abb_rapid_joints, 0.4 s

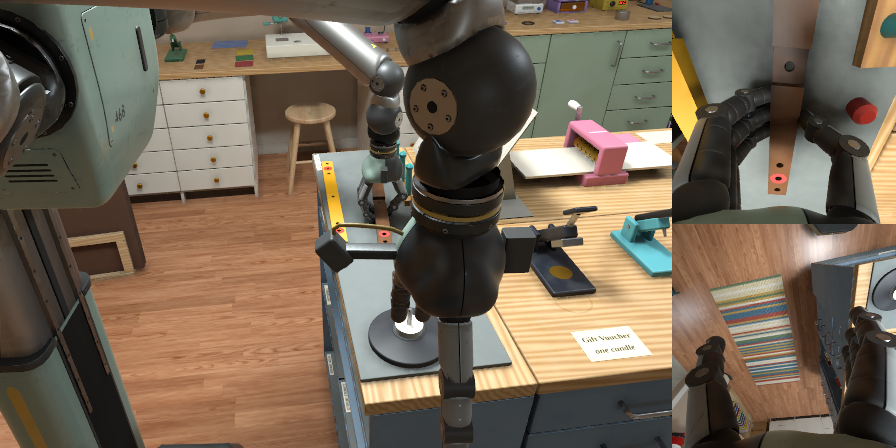R joints 146 53 -143 109 -76 26 44, 483 -381 1204, 0 -1 -100, 0 100 -1, 126, tips 0 -75 145, 23 74 147, 0 74 147, -23 74 147. L joints 88 53 -121 89 -58 -1 -54, 510 382 894, -1 1 -100, 100 -1 -1, 24, tips 0 22 144, 23 -19 146, 0 -20 147, -23 -20 146. Torso joints 870. Base. Camera 401 -687 1544, 0 84 -54, 100 -1 -2
T_ROB_R: MoveAbsJ [145.6,52.9,-143.4,109.0,-75.9,26.1,44.3], vmax, fine, tool0;
T_ROB_R: g_MoveTo 126.1;
T_ROB_R: Set_thumb [0.0,-75.3,145.1];
T_ROB_R: Set_index [23.0,73.7,146.7];
T_ROB_R: Set_middle [0.0,73.7,146.7];
T_ROB_R: Set_ring [-23.0,73.6,146.7];
T_ROB_L: MoveAbsJ [87.7,52.6,-121.0,88.8,-57.6,-1.3,-54.3], vmax, fine, tool0;
T_ROB_L: g_MoveTo 23.6;
T_ROB_L: Set_thumb [0.0,21.7,144.2];
T_ROB_L: Set_index [23.0,-19.5,146.4];
T_ROB_L: Set_middle [0.0,-19.5,146.6];
T_ROB_L: Set_ring [-23.0,-19.7,146.2];
Set_torso [869.9];
Set_base [0.0,0.0,0.0];

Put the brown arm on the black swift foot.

T_ROB_R: MoveAbsJ [145.6,52.9,-143.4,109.0,-75.9,26.1,44.2], vmax, fine, tool0;
T_ROB_R: Set_index [23.0,73.6,146.8];
T_ROB_L: MoveAbsJ [95.8,55.9,-118.0,96.7,-67.0,0.1,-52.5], vmax, fine, tool0;
T_ROB_L: g_MoveTo 8.6;
T_ROB_L: Set_thumb [0.0,-9.6,128.1];
T_ROB_L: Set_index [23.0,-1.9,139.8];
T_ROB_L: Set_middle [0.0,-0.5,139.6];
T_ROB_L: Set_ring [-23.0,-2.3,139.7];
Set_base [0.1,0.0,0.0];
